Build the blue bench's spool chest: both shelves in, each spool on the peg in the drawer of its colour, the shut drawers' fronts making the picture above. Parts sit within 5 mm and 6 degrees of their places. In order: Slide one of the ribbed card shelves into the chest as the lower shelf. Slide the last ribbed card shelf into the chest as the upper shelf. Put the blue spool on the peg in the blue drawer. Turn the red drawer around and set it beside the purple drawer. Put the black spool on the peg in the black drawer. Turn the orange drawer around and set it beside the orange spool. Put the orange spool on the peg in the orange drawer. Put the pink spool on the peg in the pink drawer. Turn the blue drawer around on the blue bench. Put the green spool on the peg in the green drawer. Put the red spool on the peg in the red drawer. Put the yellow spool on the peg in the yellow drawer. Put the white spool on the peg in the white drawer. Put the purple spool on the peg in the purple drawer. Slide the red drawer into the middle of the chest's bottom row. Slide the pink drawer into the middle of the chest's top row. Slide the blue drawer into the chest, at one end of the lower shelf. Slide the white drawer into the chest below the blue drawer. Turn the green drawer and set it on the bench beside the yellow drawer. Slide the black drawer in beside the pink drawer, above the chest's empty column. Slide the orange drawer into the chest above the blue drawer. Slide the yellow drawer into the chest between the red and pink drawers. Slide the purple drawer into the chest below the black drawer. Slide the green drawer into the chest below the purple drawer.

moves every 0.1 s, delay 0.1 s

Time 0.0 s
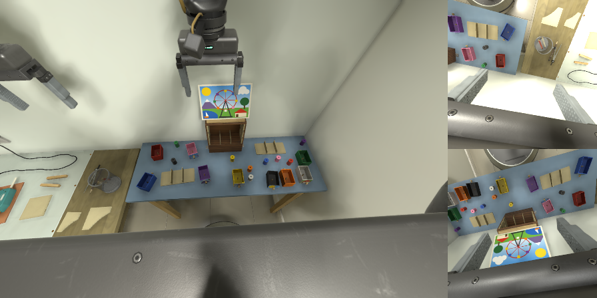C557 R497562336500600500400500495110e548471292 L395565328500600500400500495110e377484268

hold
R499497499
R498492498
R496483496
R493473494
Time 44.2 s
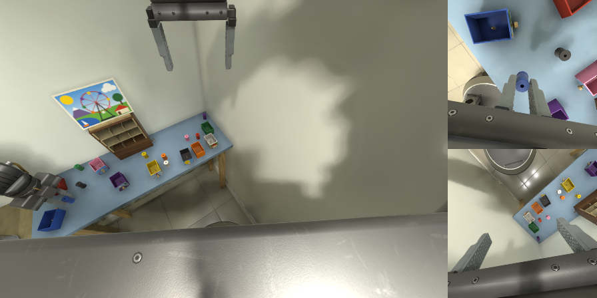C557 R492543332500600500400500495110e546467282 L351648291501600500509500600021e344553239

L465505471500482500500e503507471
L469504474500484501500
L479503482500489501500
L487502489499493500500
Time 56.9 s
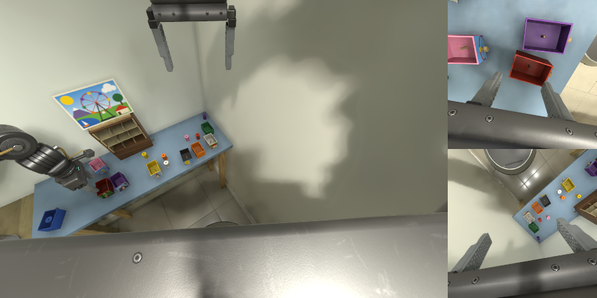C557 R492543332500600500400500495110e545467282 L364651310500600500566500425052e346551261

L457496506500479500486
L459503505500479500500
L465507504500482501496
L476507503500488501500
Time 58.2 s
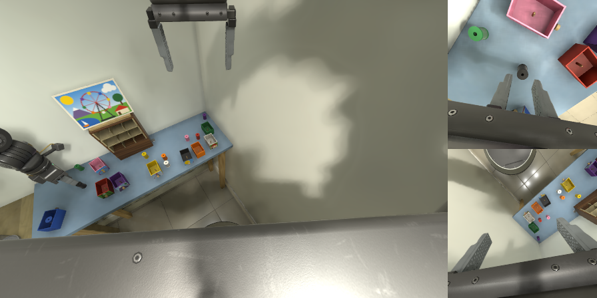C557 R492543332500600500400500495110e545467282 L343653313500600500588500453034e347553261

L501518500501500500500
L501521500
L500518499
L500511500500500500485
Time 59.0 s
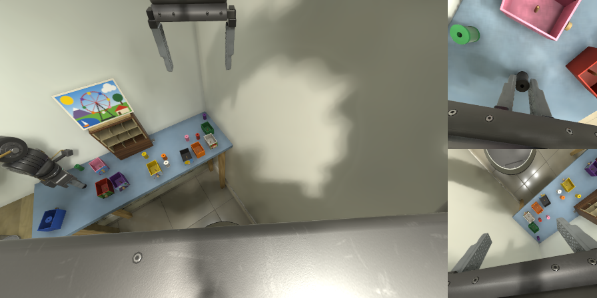C557 R492543332500600500400500495110e545467282 L343663313500600500588500453022e348556264

hold
L500500500500500500497
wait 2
L500497500
L500492500
L502484500
L506477501500501500500
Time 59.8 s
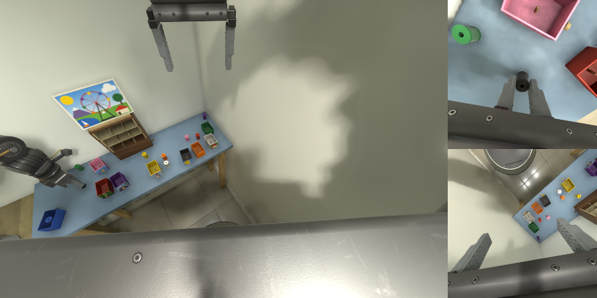C557 R492543332500600500400500495110e545467282 L343661313500600500588500453022e347555263

L516476503500503500500
L527479505500504500500
L537485507500506500500e501492506
L545490509499507500500e504493515
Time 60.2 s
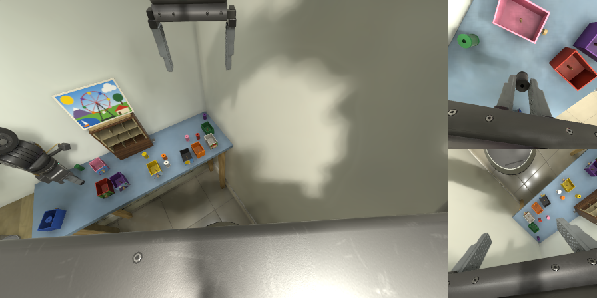C557 R492543332500600500400500495110e545467282 L352651315500600501586500449022e347552262

L550492510499508500500e506495521
L551492510500508499500e506497522
L551493512500508499500e510495527
L551496513500508500500
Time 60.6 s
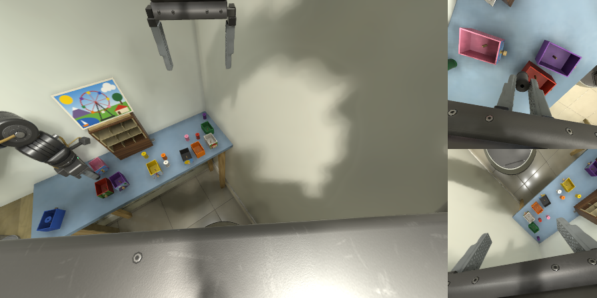C557 R492543332500600500400500495110e545467282 L373648319500600501580500439022e350550272

L551499516500508500500
L550500517499508499500
L549502518499508500500
L549502519500508500500
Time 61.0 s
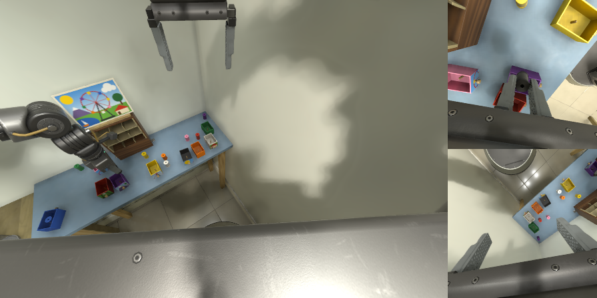C557 R492543332500600500400500495110e545467282 L392647324500600500573500431022e356549285

L549502518500509500500
L548502518500508500500e532501539
L548502518500508500500e536500537
L548502519500508499500e536501536
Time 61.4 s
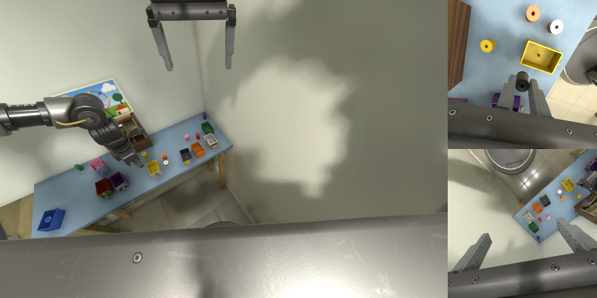C557 R492543332500600500400500495110e545467282 L416648333499600500562500422022e374550306

L550502519500508499500
L549502518500508500500
L549502518500509500500
L548502518501508500500
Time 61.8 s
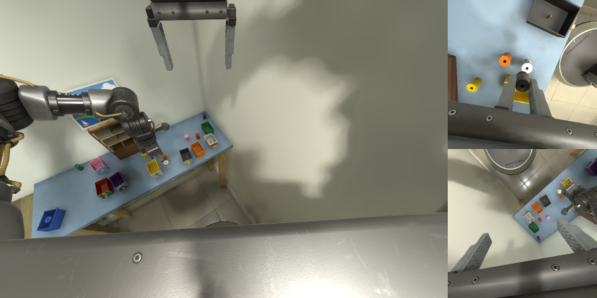C557 R492543332500600500400500495110e545467282 L437649341500600499552499415022e391552319

L544502517501507500500
L537501514500506500500
L527501510500505500500
L516500506
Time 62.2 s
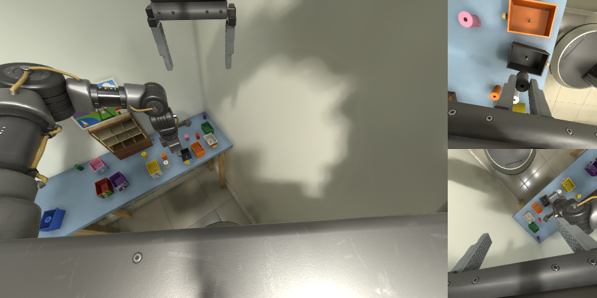C557 R492543332500600500400500495110e545467282 L453650347499600499544500410022e404553325

L507500503500501499500
hold
hold
hold
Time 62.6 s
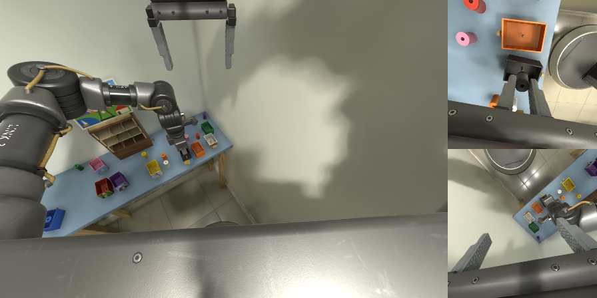C557 R492543332500600500400500495110e545467282 L458650349500600499542499409022e409553327

L500503500
L501508500
L501513500
L500515500
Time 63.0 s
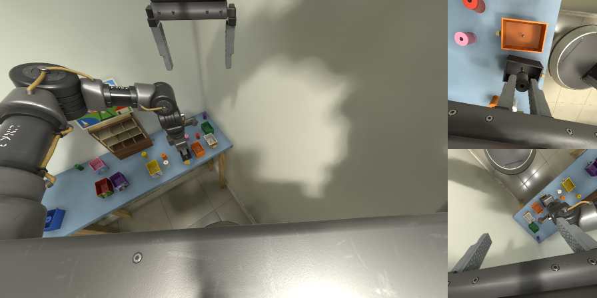C557 R492543332500600500400500495110e545467282 L458652349500600499542499409022e409556327

L500514500
L500512500
L500511500
L500511500
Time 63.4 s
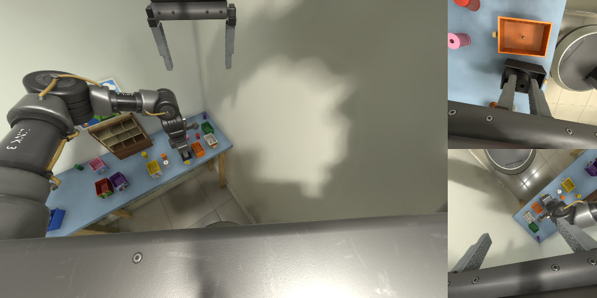C557 R492543332500600500400500495110e545467282 L458657349500600499542499409022e410559327

L500508500
L500505500
hold
L500501500
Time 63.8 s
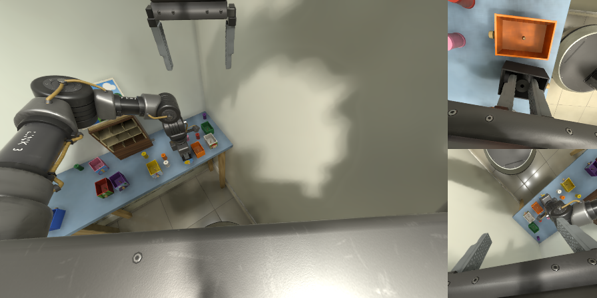C557 R492543332500600500400500495110e545467282 L458661349500600499542499409022e410561327

hold
hold
L500500500500500500506
hold
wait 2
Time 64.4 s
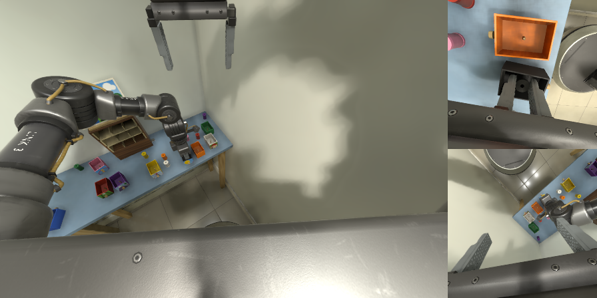C557 R492543332500600500400500495110e545467282 L458661349500600499542499409028e410561327

hold
hold
L500495499
L500490500
L501483501
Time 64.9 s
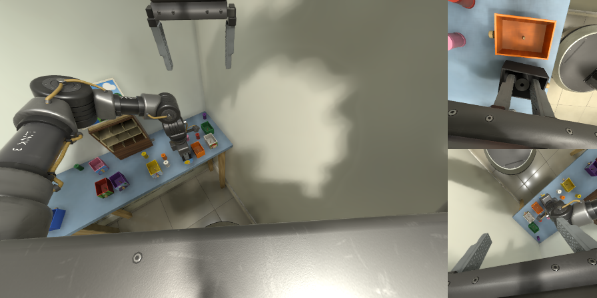C557 R492543332500600500400500495110e545467282 L458659349500600499542499409028e410560327

L502477501500500500512e499481501
L506476504500499500500
L511482508500497501533
L517492512500495501500
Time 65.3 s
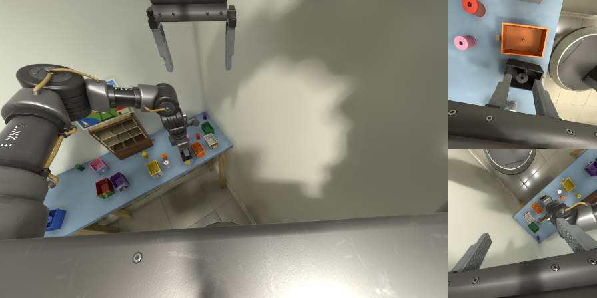C557 R492543332500600500400500495110e545467282 L460651351500600500543500410051e412554328

L521499516500494500527
L521504516500494500500
L518505514500495500508
L513504510
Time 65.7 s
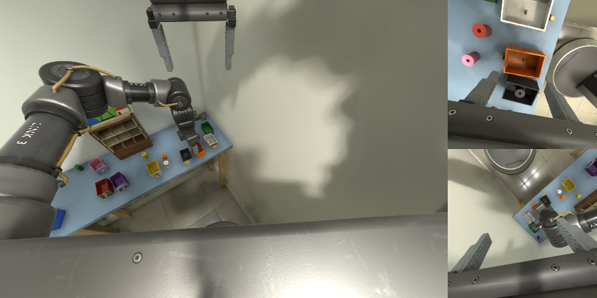C557 R492543332500600500400500495110e545467282 L468651356500600499550500413083e420555330

L509502506501498500500
hold
hold
hold
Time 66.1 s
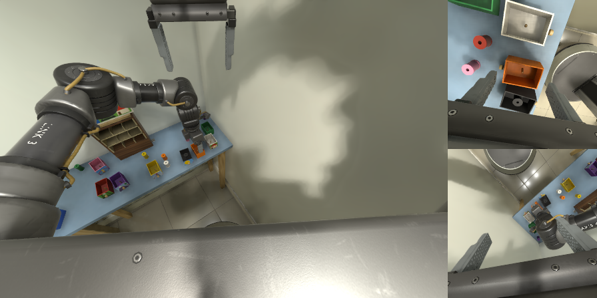C557 R492543332500600500400500495110e545467282 L471652359500600500552500415083e425556331

hold
L500504500
L500509500
L500515500
L500518500
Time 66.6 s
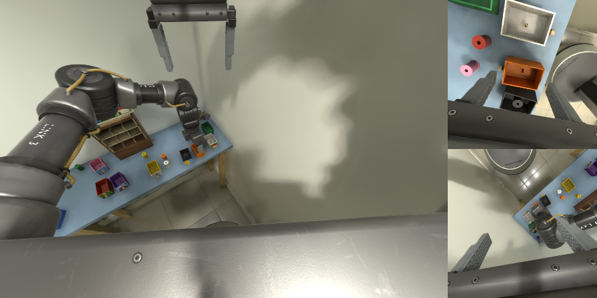C557 R492543332500600500400500495110e545467282 L471654359500600500552500415083e425558331

L501515500
L501509500500500500484
L500505500
L500502500
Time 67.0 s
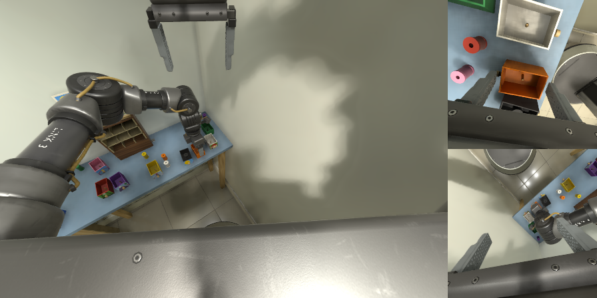C557 R492543332500600500400500495110e545467282 L471661359499600500552500415075e427562330

L500501500
hold
L500501500500500500497
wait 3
L500497500
L500492500500499500500
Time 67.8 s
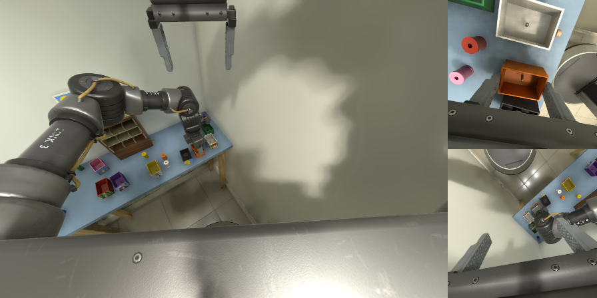C557 R492543332500600500400500495110e545467282 L471661359499600500552500415069e427562331

L500485500500494500500
L500481499500488500500
L500478500500480500500
L500478500500474500500e495486500
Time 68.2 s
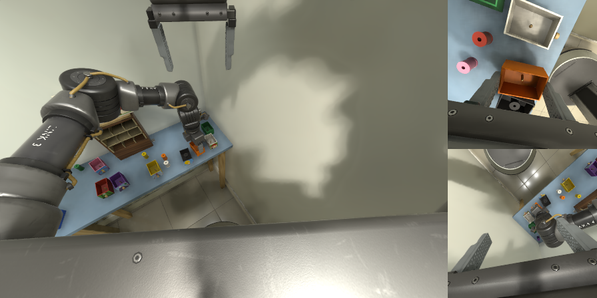C557 R492543332500600500400500495110e545467282 L471653359500600500566500425069e425558331

L498480500500470500500e496484501
L496484500500468500500e496484501
L492488501500467500500e494486500
L488493501500467500500e489494497
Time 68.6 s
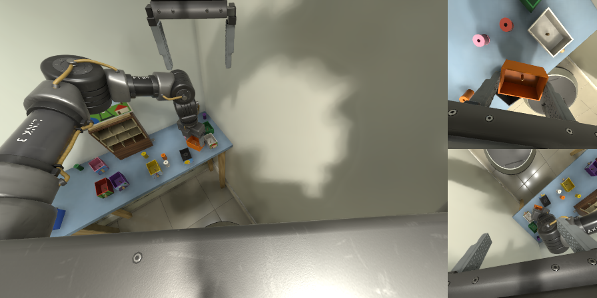C557 R492543332500600500400500495110e545467282 L469646359500600500593500463069e422551331

L485497501500467500500e486502497
Re500499501 L482499502500467500500e485498497
Re500500501 L481500503500467500500e486496497
L481501502500467500500e485501497
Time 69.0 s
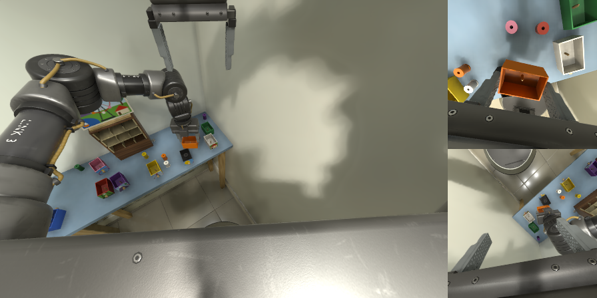C557 R492543332500600500400500495110e545467282 L462645360500600500599500513069e416551329

L481499502500467500500
L481499502500467500500e485501496
L481500502500467500500e487496495
L481500502500467500500e486500495
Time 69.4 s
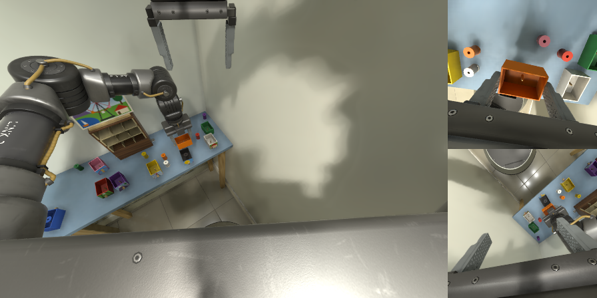C557 R492543332500600500400500495110e546467282 L454645361500600500581500558069e410551328

L481500502500467500500e485503494
L481500501500468500500e485503494
L480500502500467500500e487497495
L481501502500467500500e489496496
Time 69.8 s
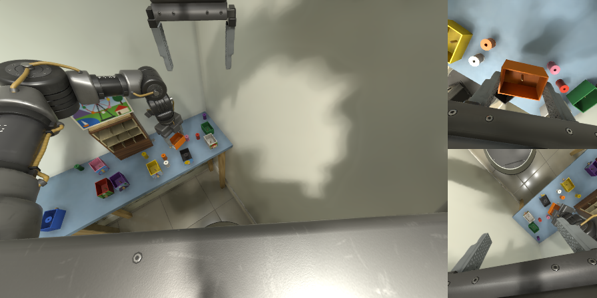C557 R492543332500600500400500495110e546467282 L446645362501600500544500590069e404551325

L483501502500467500500e489501496
L486504501500467500500
L490509501500467500500
L494513501500468500500
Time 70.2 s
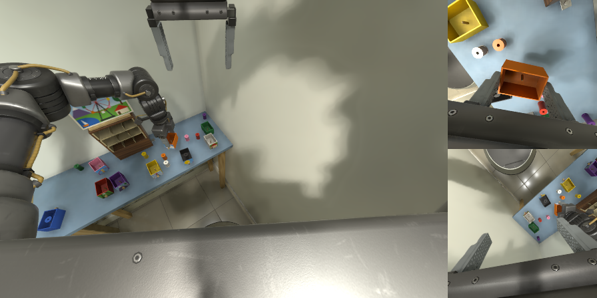C557 R492543332500600500400500495110e545467282 L440646363501600500502500600069e400552324

L497516500500469500500
L499519500500471501500
L501519500500476500500
L500517500500483500500
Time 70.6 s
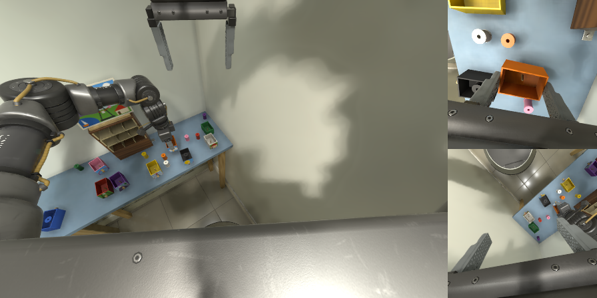C557 R492543332500600500400500495110e545467282 L439654363500600500458500591069e400560323

L500513499500491500500
L500508499500497500500
L501503500
hold
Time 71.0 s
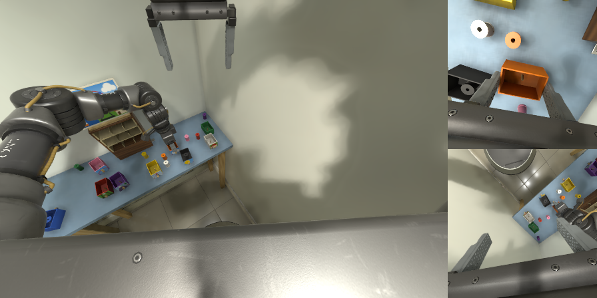C557 R492543332500600500400500495110e545467282 L438659363500600500447500585069e401564323

L500500500
hold
L500500500
L500501500
L500503500
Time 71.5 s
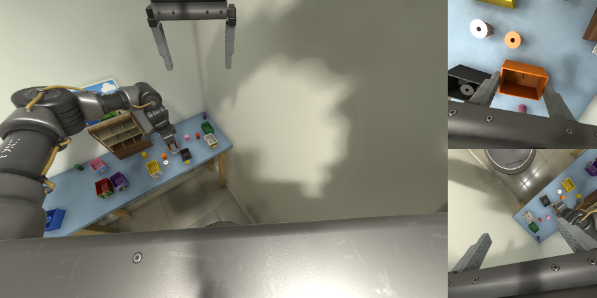C557 R492543332500600500400500495110e545467282 L439659363500600500447500585069e401564323

L500503500
L501503500
hold
hold
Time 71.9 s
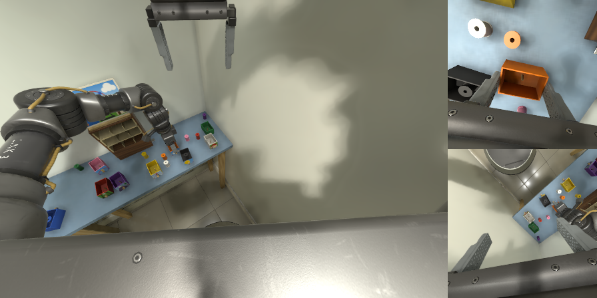C557 R492543332500600500400500495110e545467282 L439660363500600500447500585069e401565323

hold
L500500500500500500514
hold
hold
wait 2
